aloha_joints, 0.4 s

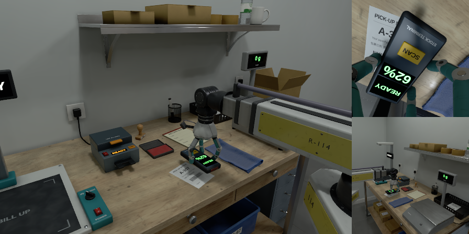R joints 44 42 42 0 -90 89, 428 -364 63, 1 0 -100, -68 -73 0, 77, tips 0 -62 146, 33 22 146, -32 21 146. Torso joints 690. Camera 396 460 553, 16 -92 -37, -98 -18 0
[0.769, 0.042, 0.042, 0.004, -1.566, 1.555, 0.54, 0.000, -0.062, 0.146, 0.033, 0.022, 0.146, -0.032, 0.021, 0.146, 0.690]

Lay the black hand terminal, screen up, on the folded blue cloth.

[0.940, 0.045, 0.045, 0.004, -1.564, 1.372, 0.43, 0.000, -0.028, 0.143, 0.023, -0.002, 0.139, -0.025, -0.001, 0.140, 0.690]
